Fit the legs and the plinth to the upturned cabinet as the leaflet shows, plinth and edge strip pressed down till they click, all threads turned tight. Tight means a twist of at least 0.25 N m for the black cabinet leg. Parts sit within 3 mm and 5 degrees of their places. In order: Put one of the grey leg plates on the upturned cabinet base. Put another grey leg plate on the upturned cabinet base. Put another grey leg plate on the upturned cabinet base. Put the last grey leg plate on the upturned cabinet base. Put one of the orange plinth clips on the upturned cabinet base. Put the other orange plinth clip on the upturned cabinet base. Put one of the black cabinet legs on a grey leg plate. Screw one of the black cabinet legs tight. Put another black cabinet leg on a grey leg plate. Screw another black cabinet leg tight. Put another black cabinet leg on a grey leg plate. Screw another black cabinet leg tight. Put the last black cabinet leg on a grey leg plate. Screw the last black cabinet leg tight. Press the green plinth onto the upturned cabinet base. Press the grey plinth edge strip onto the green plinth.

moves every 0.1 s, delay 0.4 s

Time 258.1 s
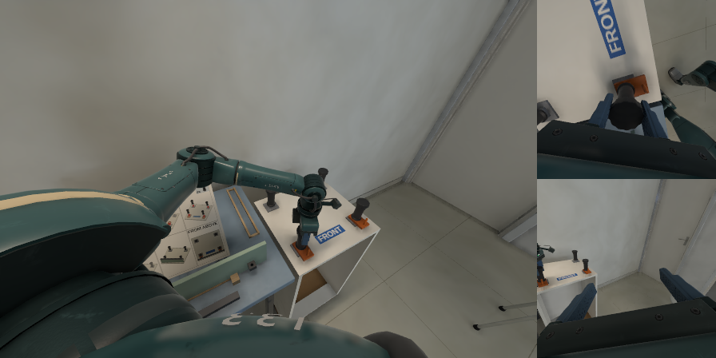C539 R620567217531512594589462475110e544605158 L530634335500600500476500403046e457561335 E533539

L499500503501553499500e500492502
L499500503501554499500
L500500503501553499500
L500500503501554498500
L501500503500554498500
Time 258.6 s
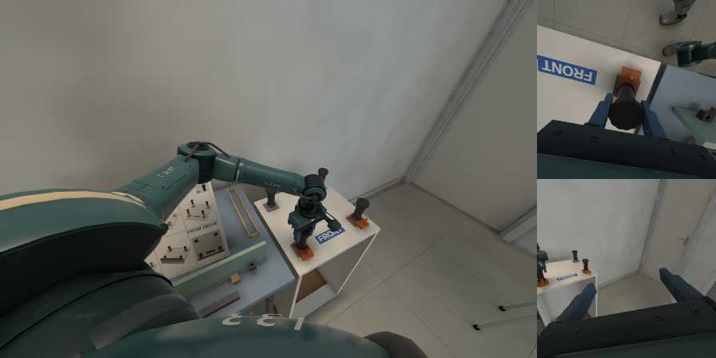C539 R620567217531512594589462475110e544605158 L529634334499600500405499469046e458558336 E533539

L501500503500554499500
L502500503500554498500
L502500503500554498500
L502500502500542499500
L502499502500520499500
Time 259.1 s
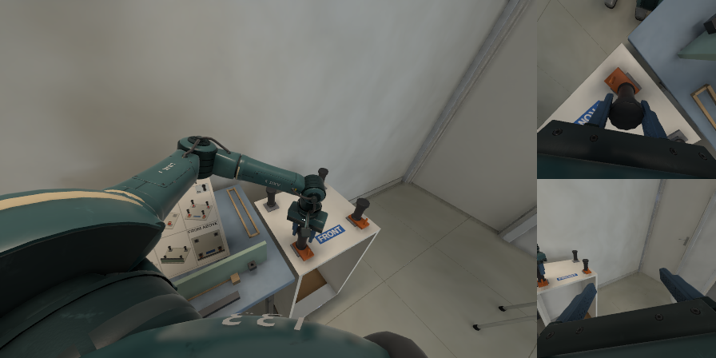C539 R620567217531512594589462475110e544605158 L529634335499600501423499563046e458555337 E533539

hold
hold
L502499502500500499510
L503499502500500499507
L501500500
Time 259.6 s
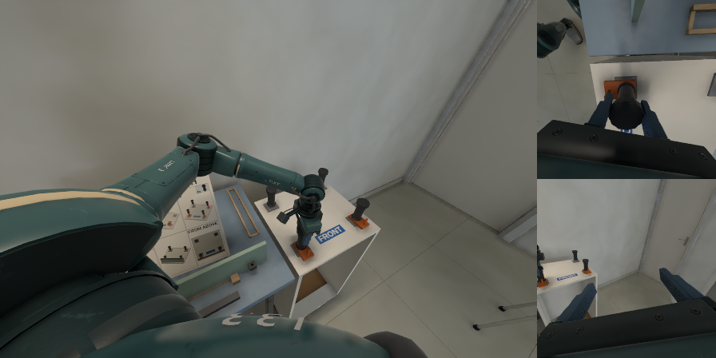C539 R620567217531512594589462475110e544605158 L529634335500600501480499598046e458554337 E533539

Le501496501
L500500500500496500500
L500500500499477500500
L500500500499457500500
L499500500500449501500
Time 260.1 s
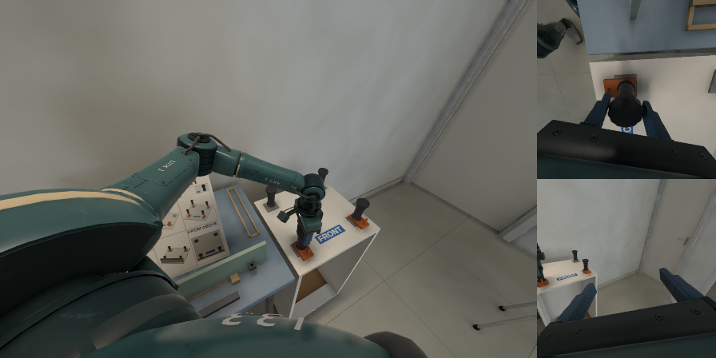C539 R620567217531512594589462475110e544605158 L529634335500600501480500598053e458554337 E533539

L500500500500447501500
L500501500499446500500
L500500500499445500500
L499500500500445500500
L500500500500446500500
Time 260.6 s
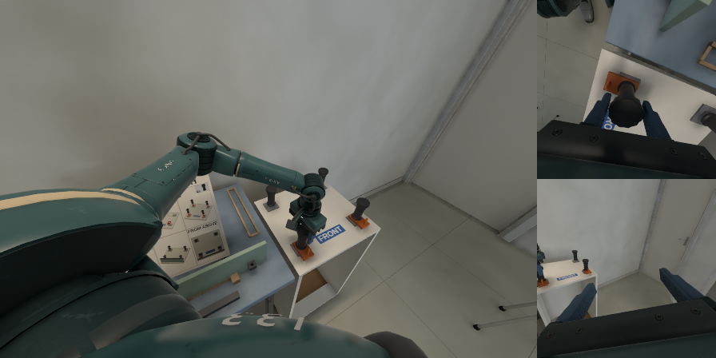C539 R620566217531512594589462475110e544605157 L529634335500600501427499568053e458555337 E533539

L500500500499447501500
L500500500499447501500
L500500500500447500500
L500501500500446500500
L500500500500446500500
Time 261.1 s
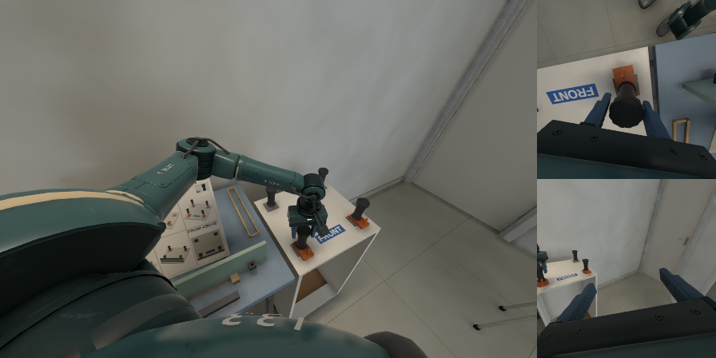C539 R620566217531512594589462475110e544605157 L529634335500600500403500474053e457558336 E533539

L500500500500446501500
L500500500499445501500
L500500500499447500500e499503499
L500500500500446500500
L500500499500447501500
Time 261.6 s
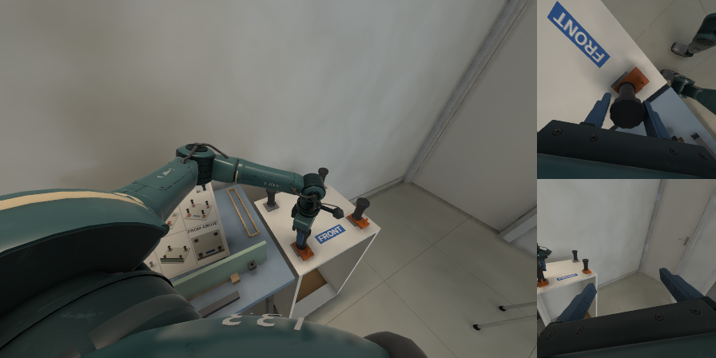C539 R620566217531512594589462475110e544605157 L529634335500600500470500405053e456561335 E533539

L500501499500447501500
L500500500500446501500
L500500500500446500500
L500500500500447500500
L499501500499446501500
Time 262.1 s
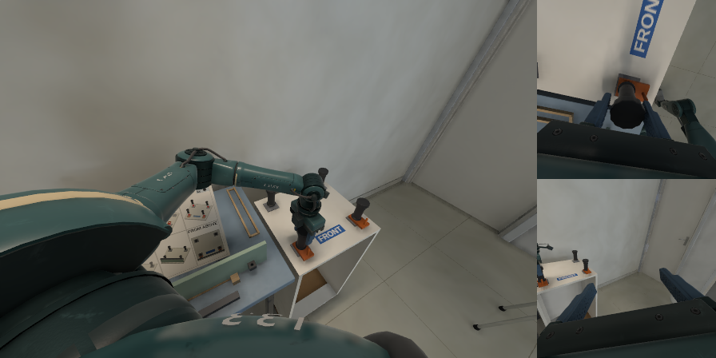C539 R620566217531512594589462475110e544605158 L529634335500600499564500424053e456564334 E533539

L500500500499446501500
L500500500500447501500
L500500500500450500500
L500500500500469500500
L500500501500489500500
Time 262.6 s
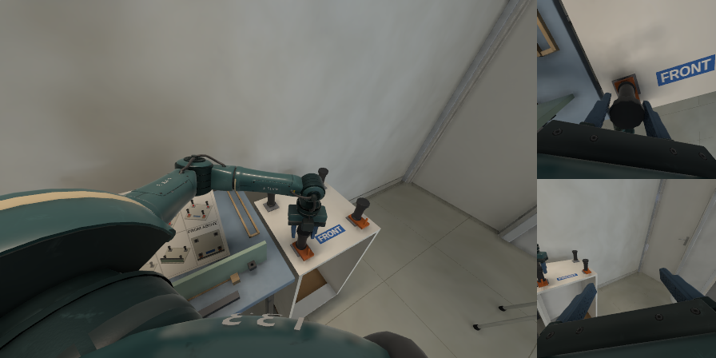C539 R620566217531512594589462475110e544605158 L529634335500600499599500514053e455569333 E533539

hold
L500501500500500500488
hold
hold
L500500500
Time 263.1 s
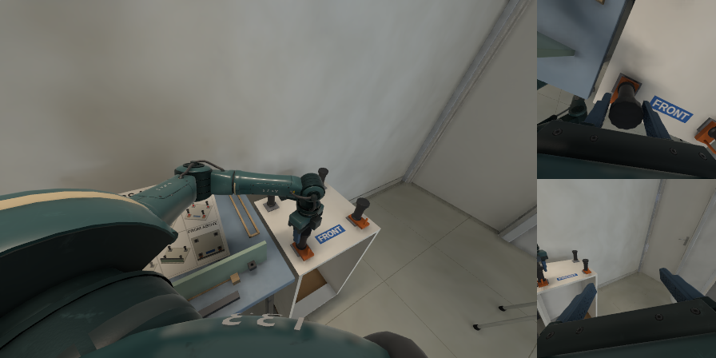C539 R620566217531512594589462475110e544605158 L529634335501600500575500566053e454571332 E533539

L500500500500504500500
L500500500500523500494
L500500500500542500500
L500500500501552499500e502489504
L500500500501553499500
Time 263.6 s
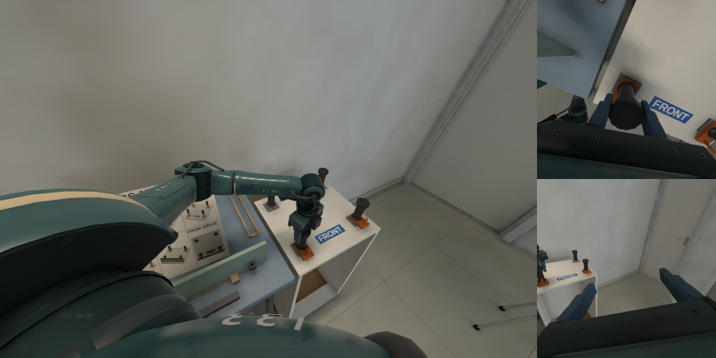C539 R620566217531512594589462475110e544605157 L529634335501600500575500566046e454571332 E533539

L500500500501554499500
L500500499500554499500
L499500499500554499500
L499500500500554498500
L499500500500554498500
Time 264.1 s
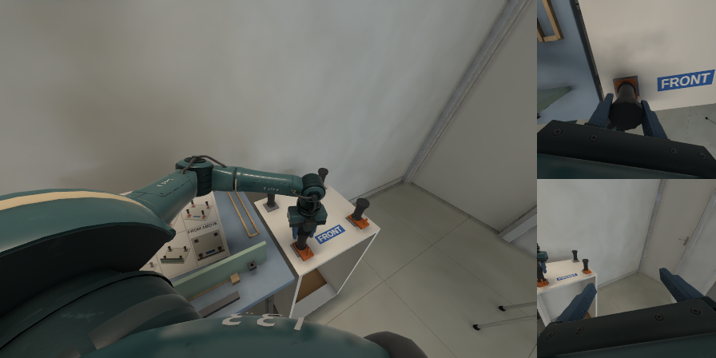C539 R620567217531512594589462475110e544605158 L529635335499600499600501490046e456567334 E533539

L499500500500554498500
L498500500499553499500
L498500500499554499500
L498500501500553499500
L498500501500554500500e500490503
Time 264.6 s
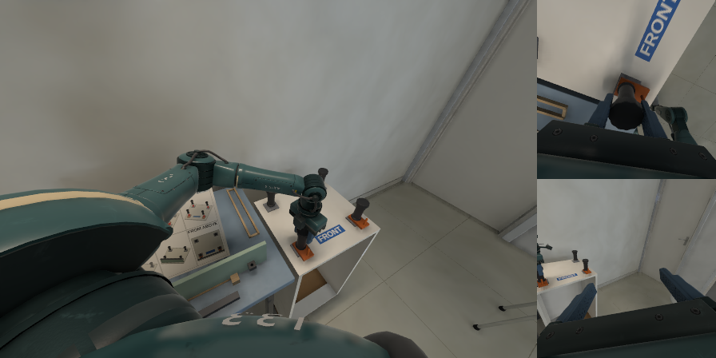C539 R620567217531512594589462475110e544605158 L529635335499600500545501411046e456564335 E533539

L498500502500553500500
L498500502500554500500
L498500502500554500500
L499500503501554499500
L499500503501553499500
